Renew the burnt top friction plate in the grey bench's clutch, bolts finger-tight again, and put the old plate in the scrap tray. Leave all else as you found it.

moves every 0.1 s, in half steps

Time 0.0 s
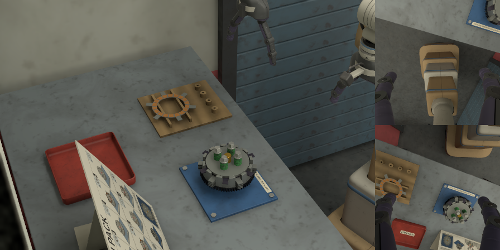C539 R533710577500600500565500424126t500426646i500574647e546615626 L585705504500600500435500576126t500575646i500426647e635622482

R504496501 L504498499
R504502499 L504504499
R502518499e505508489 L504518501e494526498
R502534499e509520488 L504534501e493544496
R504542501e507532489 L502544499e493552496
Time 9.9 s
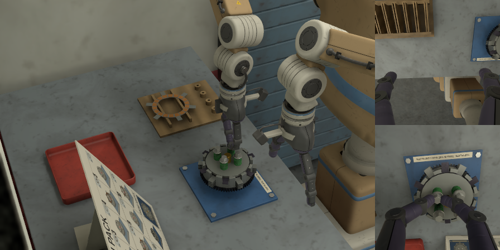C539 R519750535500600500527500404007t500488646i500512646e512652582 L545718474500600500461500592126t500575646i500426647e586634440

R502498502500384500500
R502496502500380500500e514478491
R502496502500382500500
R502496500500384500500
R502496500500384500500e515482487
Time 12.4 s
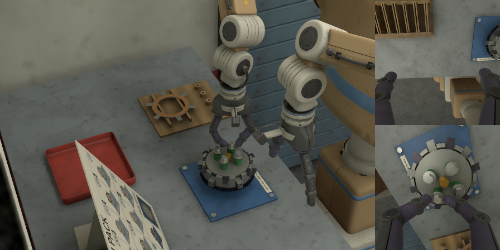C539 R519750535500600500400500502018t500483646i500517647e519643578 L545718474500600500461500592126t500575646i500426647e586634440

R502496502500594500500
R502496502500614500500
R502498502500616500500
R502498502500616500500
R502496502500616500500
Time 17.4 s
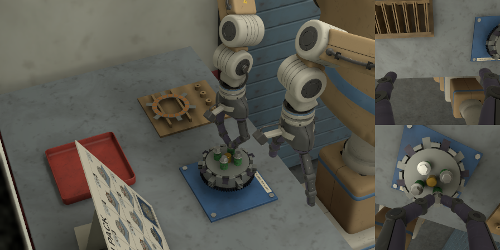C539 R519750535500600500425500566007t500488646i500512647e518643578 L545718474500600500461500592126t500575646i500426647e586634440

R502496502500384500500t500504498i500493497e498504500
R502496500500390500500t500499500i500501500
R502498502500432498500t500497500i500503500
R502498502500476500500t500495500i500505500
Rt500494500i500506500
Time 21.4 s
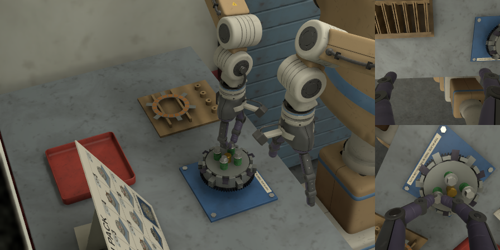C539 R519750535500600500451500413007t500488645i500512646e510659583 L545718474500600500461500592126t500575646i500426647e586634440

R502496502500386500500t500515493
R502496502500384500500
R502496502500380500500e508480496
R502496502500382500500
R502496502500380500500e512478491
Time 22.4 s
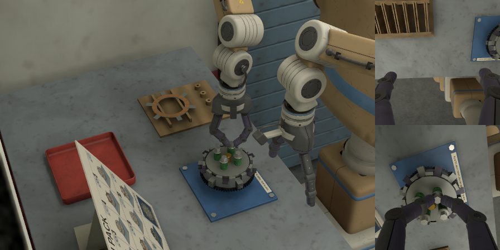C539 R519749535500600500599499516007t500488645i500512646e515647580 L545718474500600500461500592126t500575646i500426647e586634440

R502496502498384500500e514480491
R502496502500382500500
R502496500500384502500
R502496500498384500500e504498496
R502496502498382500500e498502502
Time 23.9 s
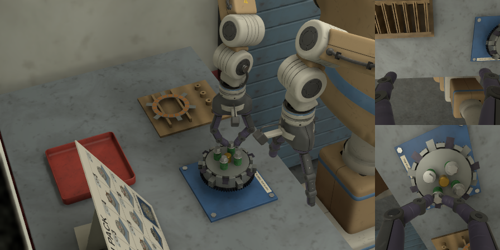C539 R519749535500600501400500501012t500485646i500515647e519643578 L545718474500600500461500592126t500575646i500426647e586634440

Rt500498500
R500498502500508500500t500498500
R500498502500546500500
R502496502498588500500
R502496504500608500500
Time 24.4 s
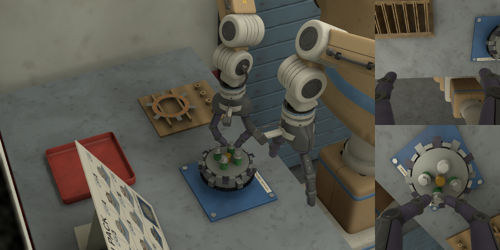C539 R519749535500600500406500534018t500482646i500517647e517644579 L545718474500600500461500592126t500575646i500426647e586634440

R502498504500612500500
R502498502500610500500
R502498500500610500500
R502496500502612500500
R502496502502610500500
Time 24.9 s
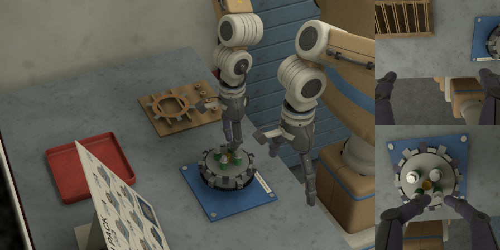C539 R519749535501600500484500599018t500482646i500517647e513650582 L545718474500600500461500592126t500575646i500426647e586634440

R502498502500612502500e492516502
R502498502500610502500
R502498502500610500500
R502498502500610500500
R502498502502612500500
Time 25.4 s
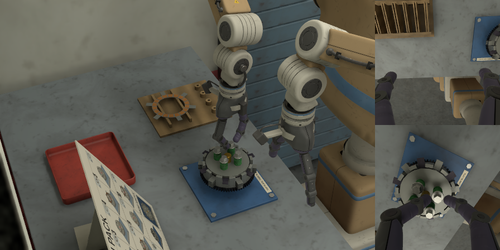C539 R519749535500600500572500570018t500482646i500517647e511655583 L545718474500600500461500592126t500575646i500426647e586634440

R502498502500612500500e496514500
R502498502500610500500
R502498502500612500500e500502498
R502498502500612500500
R502496502500610500500e502498498
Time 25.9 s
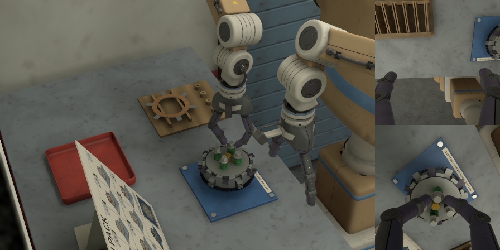C539 R519749535500600500593500462018t500482646i500517647e510658583 L545718474500600500461500592126t500575646i500426647e586634440

R502498502500612500500e502498498
R502498502500612500500e502502496
R502498502500610500500e502500496
R502498502500612500500
R502496502500610500500e502500496
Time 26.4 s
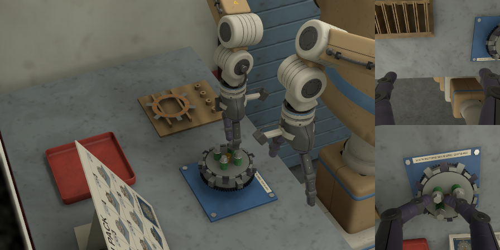C539 R519749535499600500522500402018t500482646i500517647e510658583 L545718474500600500461500592126t500575646i500426647e586634440

R502498502500608498500t500504500i500495500e502496498
R502498502500598500500
R500500502500578500500t500504500i500495500
R502500502500544500500t500504500i500494500
R502498502500516500500t500504500
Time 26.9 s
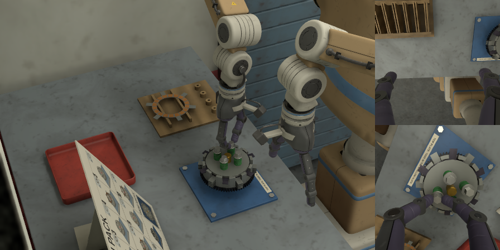C539 R519749535500600500439500420010t500486646i500513647e509659583 L545718474500600500461500592126t500575646i500426647e586634440

Rt500502499i500495498
Rt500508496i500486493
Rt500514493i500478488
Rt500515493i500476488
R502496502500472500500t500515493i500476488
R502496502500426500500
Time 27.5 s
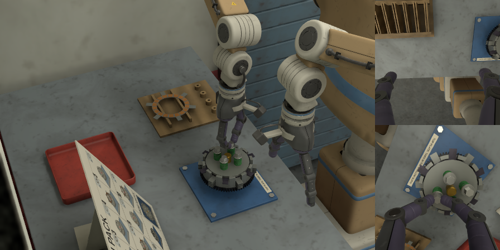C539 R519749535500600500444500417007t500488645i500511647e509659583 L545718474500600500461500592126t500575646i500426647e586634440

R502496502500394500500e508480496
R502496502500382500500
R502496502500382500500
R502496502500382500500e508480496
R502496502500382500500
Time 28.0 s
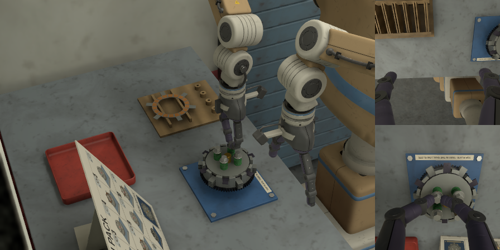C539 R519749535500600500546500411007t500488645i500511647e512654582 L545718474500600500461500592126t500575646i500426647e586634440

R502496502500382500500e512478493
R502496502500380500500
R502496502500382500500
R502496502500382500500e514480489
R502496502498384500500
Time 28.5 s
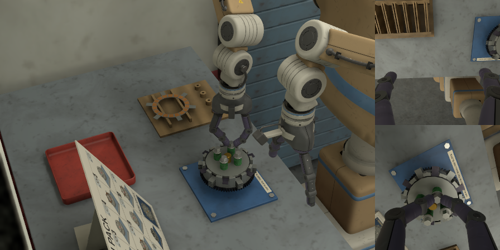C539 R519749535500600500600500503007t500488645i500511647e515648580 L545718474500600500461500592126t500575646i500426647e586634440

R502496502498384500500
R500496502498384502500e516480489
R502496502498384502500
R502496500500384500500e508492494
R500496500500382500500
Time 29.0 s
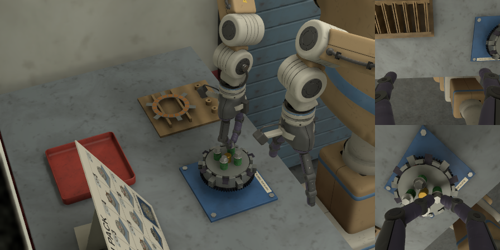C539 R519749535501600500541499591007t500488645i500511647e518643578 L545718474500600500461500592126t500575646i500426647e586634440

R502496502498382500500e498504500
R502496500498384500500
R502496500498384500500e498502500
R502496500498382500500
R502496500498382500500e498502502
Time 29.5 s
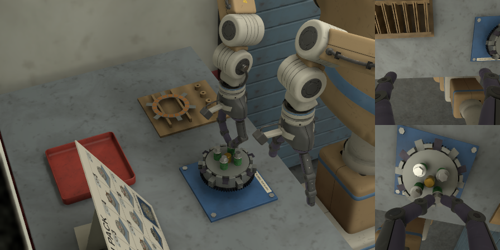C539 R519749535500600501436500576007t500488645i500512647e519643578 L545718474500600500461500592126t500575646i500426647e586634440

R502496500498384500500t500507497i500487494
R502496500498384500500t500500499i500499500e498502502
R502498500500412500500t500498500i500502500
R502498502500456498500t500496500i500505500
Rt500496500i500505500
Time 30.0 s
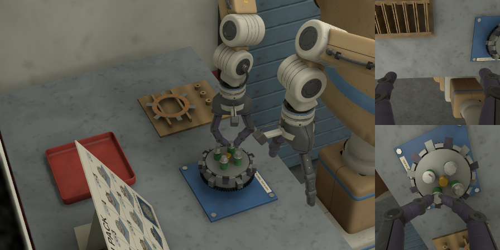C539 R519749535500600500400500502012t500486645i500514647e519642578 L545718474500600500461500592126t500575646i500426647e586634440

hold
Rt500499500i500503500
R502498502500526500500t500499500
R502496502500570502500
R502496502500602502500
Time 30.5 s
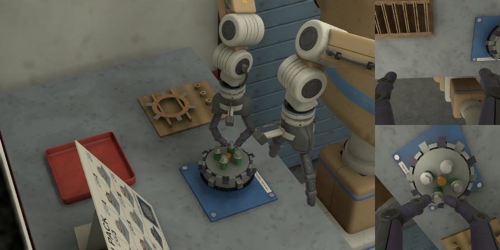C539 R519749535500600500403500526019t500482645i500518647e518644579 L545718474500600500461500592126t500575646i500426647e586634440

R502498502500610500500
R502498502500610500500t500500501
R502498502500610500500
R500498502500612500500
R500498502502612500500
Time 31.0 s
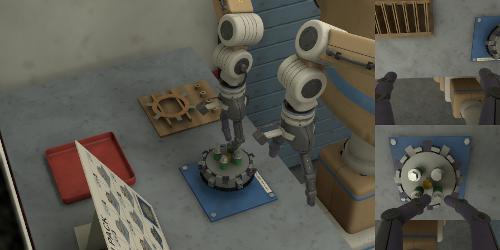C539 R519749535500600500476501597019t500482646i500518647e513649582 L545718474500600500461500592126t500575646i500426647e586634440

R502496502502610500500
R502496502500612500500e492518502
R502498502500612500500
R502498502500612500500
R502498502502610500500
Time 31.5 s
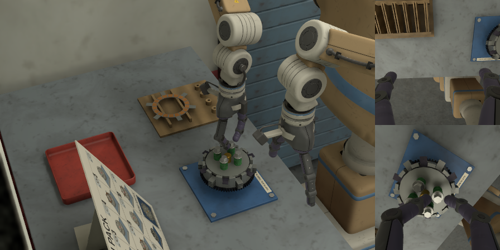C539 R519749535500600499572500569019t500482646i500518647e511655583 L545718474500600500461500592126t500575646i500426647e586634440

R502498502502612500500e496516498
R502498502500610502500
R502498502500610502500e500502498
R502498502500612500500
R502498502500612500500e500504498
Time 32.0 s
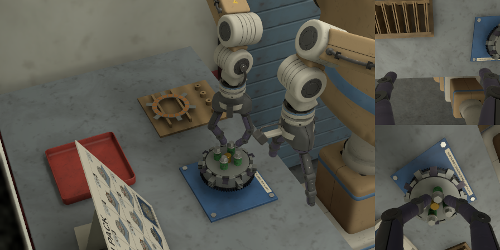C539 R519749535499600500598501480019t500482646i500518647e510657583 L545718474500600500461500592126t500575646i500426647e586634440

R502498502500610498500e504496496
R502496502500610500500
R502496502500612500500e504498494
R502498502500612500500
R502498502500614500500e500502498
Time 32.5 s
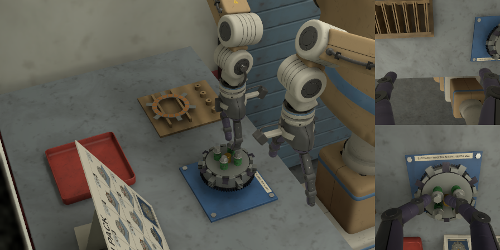C539 R519749535499600500520500402019t500482646i500518647e510657583 L545718474500600500461500592126t500575646i500426647e586634440

R502498502500610500500e502498498
R502498502500602500500t500506500i500494500
R502498502500590500500
R502500502500562500500t500506500i500494500
R502498502500528500500t500506499i500493499
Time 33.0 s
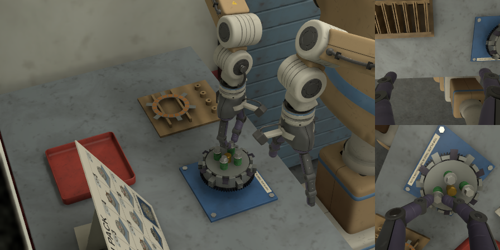C539 R519749535500600500441500419011t500487647i500514647e509659583 L545718474500600500461500592126t500575646i500426647e586634440

Rt500502499i500498499
Rt500507497i500489496
Rt500513494i500481491
R502498502500474500500t500518491i500475487e504492496
R502498502498426500500
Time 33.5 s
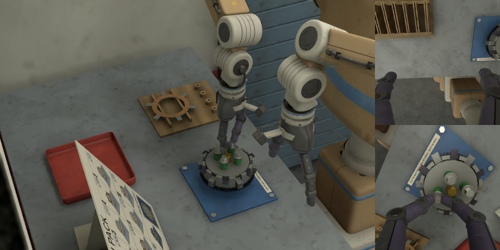C539 R519749535500600500449500414007t500489646i500512647e510659583 L545718474500600500461500592126t500575646i500426647e586634440

R502498502498392500500t500517492i500475487
R502496502500384500500e508480496
R502496500500382500500
R502496500500382500500
R502496502500382500500e512478491
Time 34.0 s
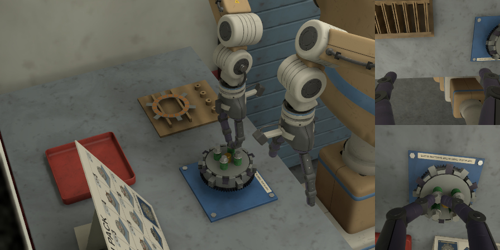C539 R519749535500600500553500415006t500489646i500512647e511654583 L545718474500600500461500592126t500575646i500426647e586634440

R502496502500384500500
R502496500500380502500
R502496502500382502500
R502496502500384500500e514478491
R502496502500382500500
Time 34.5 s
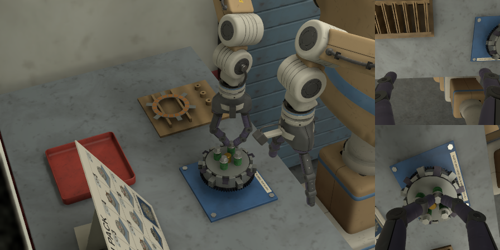C539 R519749535500600500599500512006t500489646i500512647e515648581 L545718474500600500461500592126t500575646i500426647e586634440

R502496502500382500500
R502496502498382500500e516480489
R502496502498382500500
R502496502498382502500
R502496502498382502500e504498496
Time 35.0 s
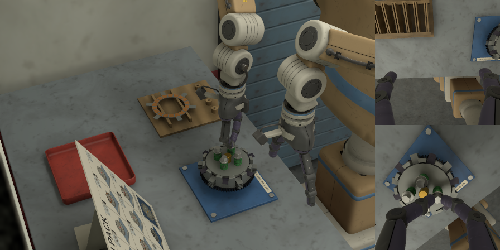C539 R519749535500600500533500594006t500489646i500512647e519642578 L545718474500600500461500592126t500575646i500426647e586634440

R502496502500382500500e496508500
R502496502500382500500
R502496502498382500500e498504500
R502494502498402500500
R502490502498430500500
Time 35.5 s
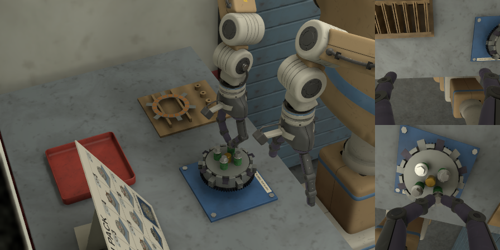C539 R519749535500600500442500581006t500489646i500512647e519642578 L545718474500600500461500592126t500575646i500426647e586634440

R502490502500462500500
hold
hold
hold
R500472504
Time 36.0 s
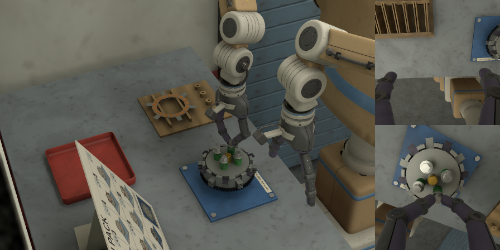C539 R519747535500600500429500570006t500489646i500512647e519641578 L545718474500600500461500592126t500575646i500426647e586634440

R499450514500508500500
R492458552500532500500
R484476593500556500500
R477488615500568500500e465506612
R476496621500572500500e466522622
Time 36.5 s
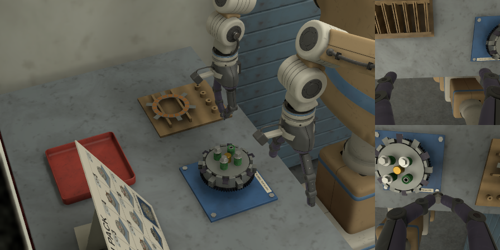C539 R515739555500600499465501594006t500489646i500512647e516636598 L545718474500600500461500592126t500575646i500426647e586634440

R478502617502570498500e474532617
R478508617502570498500e482544619
R478514617502570500500e494550618 L504498500
R478518619502572500500e506560620
R479520615504570500500e517558609
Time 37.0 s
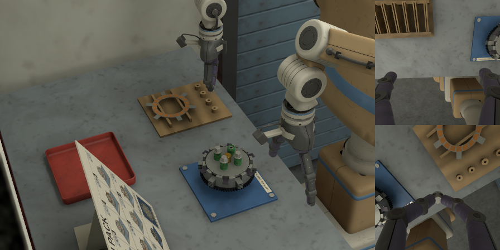C539 R508743587501600498531501595006t500489646i500512647e513648634 L545718474500600500461500592126t500575646i500426647e586634440

R480520617504570500500e533548601
R477520615502570500500e545542596
R477522613502570502500
R479528613504570502500
R481536605504564500500
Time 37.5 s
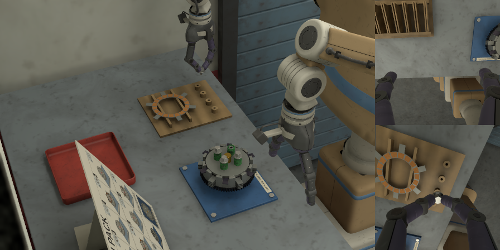C539 R502751619500600499583500556006t500489646i500512647e526663661 L545718474500600500461500592126t500575646i500426647e586634440

R486550579504548500500
R492562548504528502500
R495560524502514502500e500530506
R498548510502506502500e492526496
R502526502
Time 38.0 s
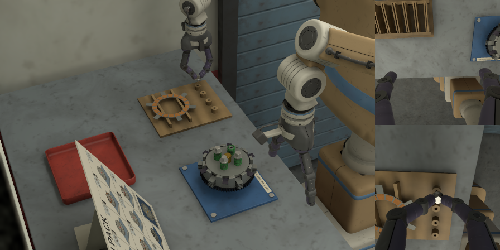C539 R500766628501600500592499538006t500489646i500512647e530672665 L545718474500600500461500592126t500575646i500426647e586634440

hold
hold
R502496500
R502498500
R502506498
R500514496
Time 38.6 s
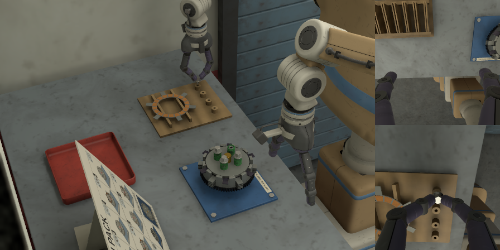C539 R500766628500600500592500538006t500489646i500512647e529673665 L545718474500600500461500592126t500575646i500426647e586634440

R500516496
R502514498
R502508500t500515493i500474486
hold
hold
